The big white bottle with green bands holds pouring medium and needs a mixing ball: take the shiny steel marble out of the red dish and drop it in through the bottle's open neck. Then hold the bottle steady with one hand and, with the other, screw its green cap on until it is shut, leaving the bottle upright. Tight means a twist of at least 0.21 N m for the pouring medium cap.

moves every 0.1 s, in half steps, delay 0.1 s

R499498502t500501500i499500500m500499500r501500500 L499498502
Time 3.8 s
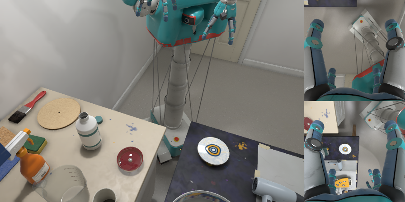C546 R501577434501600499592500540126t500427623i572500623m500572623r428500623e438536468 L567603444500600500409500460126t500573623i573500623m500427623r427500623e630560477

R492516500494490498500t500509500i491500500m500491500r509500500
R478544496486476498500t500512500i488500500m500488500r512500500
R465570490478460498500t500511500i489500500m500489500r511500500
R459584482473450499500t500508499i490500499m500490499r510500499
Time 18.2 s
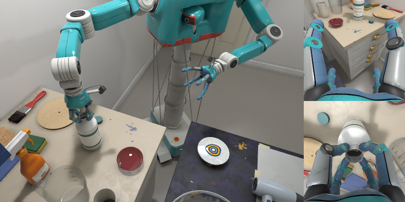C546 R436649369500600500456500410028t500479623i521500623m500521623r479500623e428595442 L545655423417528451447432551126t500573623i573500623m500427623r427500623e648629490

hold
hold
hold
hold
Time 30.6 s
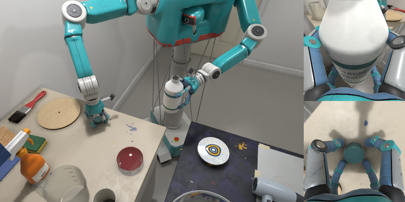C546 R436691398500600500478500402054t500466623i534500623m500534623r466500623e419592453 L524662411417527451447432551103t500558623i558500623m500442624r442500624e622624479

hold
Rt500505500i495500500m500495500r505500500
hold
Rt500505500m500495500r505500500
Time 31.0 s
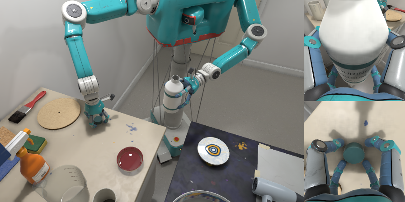C546 R436691398500600500478500402050t500468623i532500623m500532623r468500623e419592453 L524662411417527451447432551103t500558623i558500623m500442624r442500624e622624479

Rt500505500i495500500m500495500r505500500
Rt500505500i496500500m500495500r505500500
Rt500505500i496500500m500495500r505500500
Rt500505500i495500500m500495500r505500500
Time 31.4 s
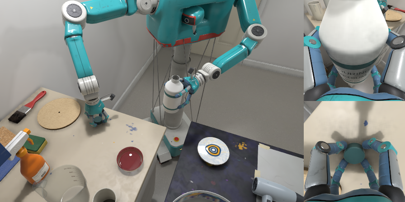C546 R436691398500600500478500402039t500474623i527500623m500527623r474500623e419592453 L524662411417527451447432551103t500558623i558500623m500442624r442500624e622624479

Rt500499500m500499500r501500500
Rt500505498i493500498m500492497r508500497
Rt500514494i481500492m500479491r520500491
Rt500522489i471500484m500469483r531500483
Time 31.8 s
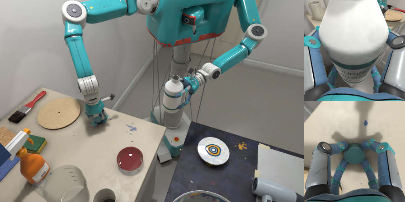C546 R436691398500600500478500402038t500475623i526500624m500526624r474500624e419592453 L524662411417527451447432551103t500558623i558500623m500442624r442500624e622624479

Rt500523488i470500482m500468481r531500481
Rm500469482r531500482
Ri471500483
hold
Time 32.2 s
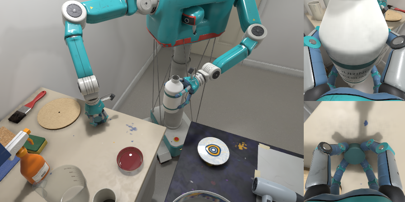C546 R436691398500600500478500402034t500477623i524500622m500524623r476500623e419592453 L524662411417527451447432551103t500558623i558500623m500442624r442500624e622624479

hold
hold
hold
R503480503
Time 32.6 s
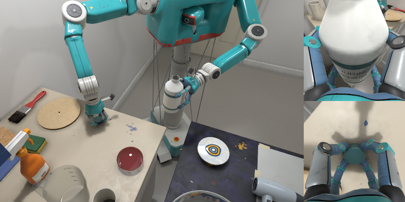C546 R436691398500600500478500402034t500477623i524500622m500524623r476500623e419592453 L524662411417527451447432551103t500558623i558500623m500442624r442500624e622624479

R509452505
R524428505500494500500
R541416508498484499500
R559416511498472499500
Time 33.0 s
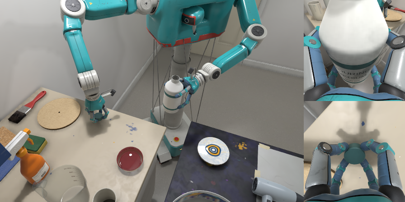C546 R440680399500600500481500402034t500477623i524500622m500524623r476500623e418583455 L523662411417527451447432551103t500558623i558500623m500442624r442500624e622624479

R573424513496464499500
R582432511496460499500
R582436511496458499500
R582438511494458498500
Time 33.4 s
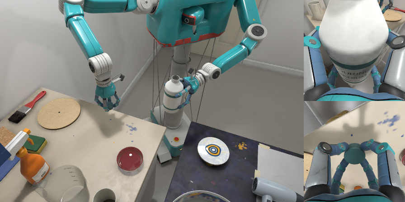C546 R454666401500600497504497400034t500477623i524500622m500524623r476500623e419578456 L524662411417527451447432551103t500558623i558500623m500442624r442500624e622624479

R582436513494460498500
R583436514496460499500
R582436511496460501500
R582438511494458500500
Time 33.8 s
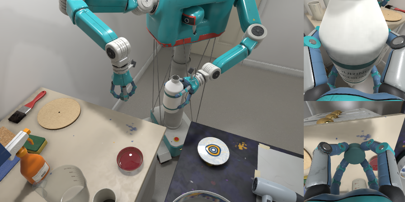C546 R472653403503600493534493406034t500477623i524500622m500524623r476500623e420577454 L524662411417527451447432551103t500558623i558500623m500442624r442500624e622624479

R582436511494458500500
R582436511494460500500
R582436511494460500500
R582440511495458503500
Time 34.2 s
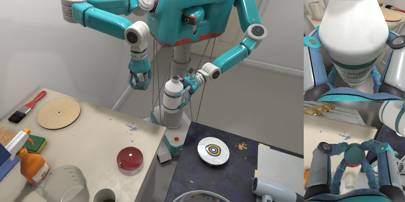C546 R490639405505599490561489422034t500477623i524500622m500524623r476500623e424582446 L523662411417527451447432551103t500558623i558500623m500442624r442500624e622624479

R584442512495458503500e558518437
R588446513495458503500
R591452516494460505500
R583462516494464505500
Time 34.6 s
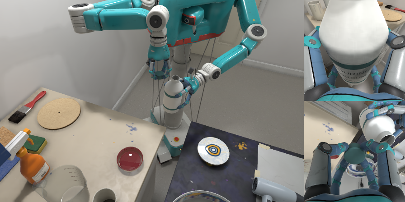C546 R508627407506599487583488445034t500477623i524500622m500524623r476500623e436586433 L524662411417527451447432551103t500558623i558500623m500442624r442500624e622624479

R565474512497472503500
R541486510499482502500
hold
R501496502
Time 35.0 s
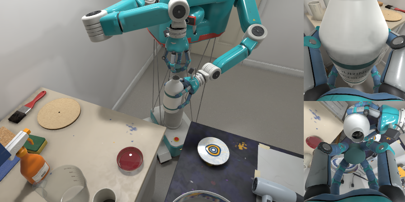C546 R524621409506599486593490465034t500477623i524500622m500524623r476500623e450588424 L524662411417527451447432551103t500558623i558500623m500442624r442500624e622624479

hold
hold
hold
hold
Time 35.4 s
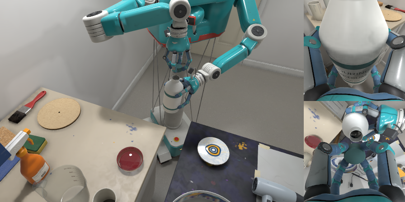C546 R523621409506599486593489465034t500477623i524500622m500524623r476500623e450588424 L524662411417527451447432551103t500558623i558500623m500442624r442500624e622624479

hold
hold
hold
R501514511
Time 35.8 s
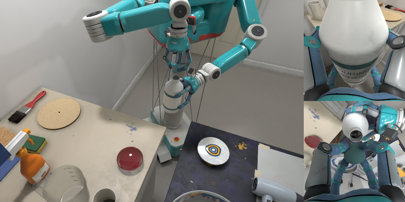C546 R523621409506599486593489465034t500477623i524500622m500524623r476500623e450588424 L524662411417527451447432551103t500558623i558500623m500442624r442500624e622624479

R501530519497500503500
R499536518
R499532512
R498526508
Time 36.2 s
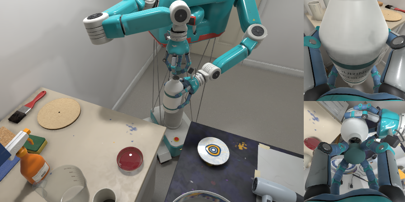C546 R523628412505599485593490465034t500477623i524500622m500524623r476500623e450591424 L524662411417527451447432551103t500558623i558500623m500442624r442500624e622624479

R498522506
R499514504
R499506502
R500502500
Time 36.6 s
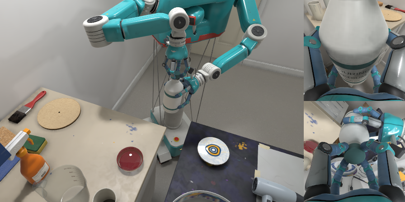C546 R523632413505599485593490465034t500477623i524500622m500524623r476500623e449593424 L524662411417527451447432551103t500558623i558500623m500442624r442500624e622624479

hold
R502498499
R503498497499500502500
R501498496
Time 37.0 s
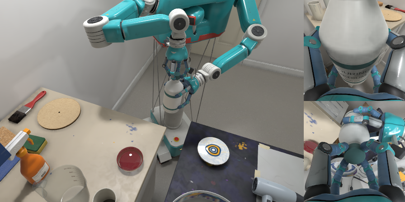C546 R524633412505599485593490465034t500477623i524500622m500524623r476500623e450593424 L524662411417527451447432551102t500558623i558500623m500442624r442500624e622624479

R501496496500500500500
R501498498504500501500
R501500498510500503500
R502502499513500506500 L499496504498500499500
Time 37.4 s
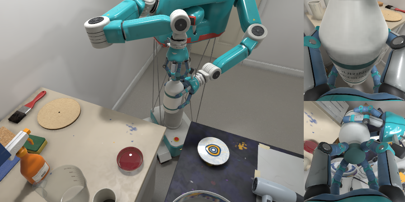C546 R524633411504599487593492465034t500477623i524500622m500524623r477500623e450593424 L524662411417528451447432551102t500558623i558500623m500442624r442500624e622623478

R502502499515500506500
R500504500513500506500 L497494503
R499506504509500505500
R498504506505500504500
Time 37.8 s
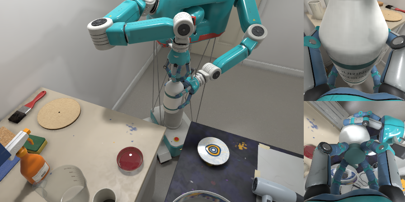C546 R524635411499600498593500464034t500477623i524500622m500524623r476500623e454595422 L524662411417528451447432550102t500558623i558500623m500442624r442500624e622624479

R499504504
hold
hold
hold
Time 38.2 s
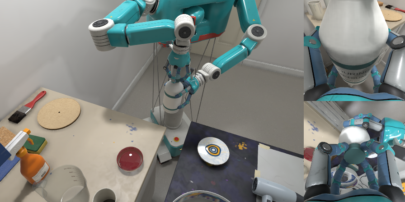C546 R524636411497600499593502464034t500477623i524500622m500524623r476500623e454595422 L524662411417527451447432551102t500558623i558500623m500442624r442500624e622624479

R499500504500510500500
R499500504500528500500
R499500504498548499500
R499498502498570499500
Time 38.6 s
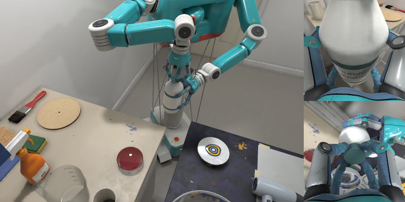C546 R524636411497600499590502456034t500477623i524500622m500524623r476500623e454595422 L523662411417527451447432551102t500558623i558500623m500442624r442500624e622624479

R499498502498582499500
R499500502498588499500
R499500502498588499500
R499500502498588499500
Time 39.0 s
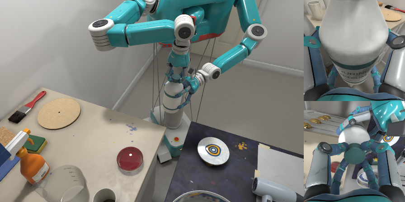C546 R524636411497600499552501415034t500477623i524500622m500524623r476500623e454595422 L523662411417527451447432551102t500558623i558500623m500442624r442500624e622623479

R499498502498588499500
R499500502496588499500
R499500502496586499500
R499498504498588499500
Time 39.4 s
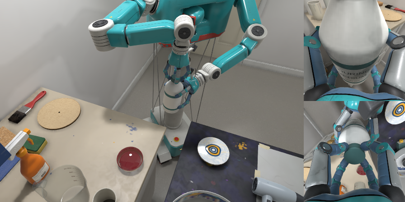C546 R524636411498600499482499402034t500477623i524500622m500524623r476500623e454595422 L524662411417528451447432551102t500558623i558500623m500442624r442500624e622624479

R499498502498588499500
R499500502498586499500
R499500502498586499500
R499500502498588499500i471499483m499469482r530499483
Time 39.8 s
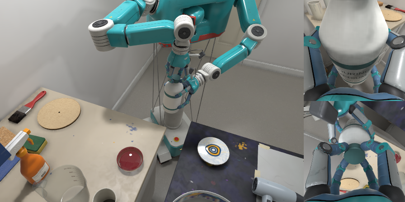C546 R524636411498600499432498427034t500477623i524500622m500524623r476500623e454595422 L523662411417528451447432551102t500558623i558500623m500442624r442500624e622624479

R499498502498586499500
R499498502498586499500
R499500502498586499500
R499500504498588499500
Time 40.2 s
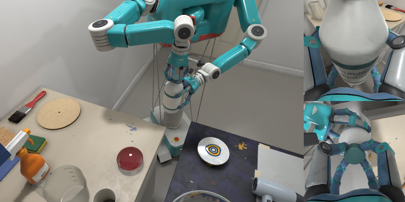C546 R524636411498600499402498482034t500477623i524500622m500524623r476500623e454595422 L523662411417528451447432551102t500558623i558500623m500442624r442500624e622624479

R499500504498588501500
R499498502498588501500
R499498502498586499500
R499500502498586499500
